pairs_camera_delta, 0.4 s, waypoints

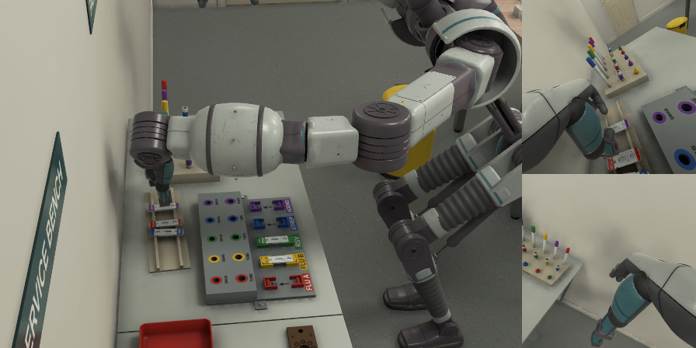R -89 -474 1981, -1 82 57, -99 5 -10, 119, tips 21 -14 152, 30 130 154, 6 130 155. L -224 45 1633, -1 82 57, 27 55 -79, 21, tips 24 -30 133, 25 -87 135, 9 -54 92. Camera 1014, 1 -82 -57

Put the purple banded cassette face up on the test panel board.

R: position x=+0 y=+0 z=+1 thumb thumb_x=+0 thumb_y=+0 thumb_z=+0 | L: position x=-3 y=+31 z=+20 rotation rx=+0.0 ry=+0.0 rz=+0.0 grip=-9 thumb thumb_x=+0 thumb_y=-6 thumb_z=+0 index index_x=+1 index_y=+10 index_z=+0 middle middle_x=+0 middle_y=+0 middle_z=-1
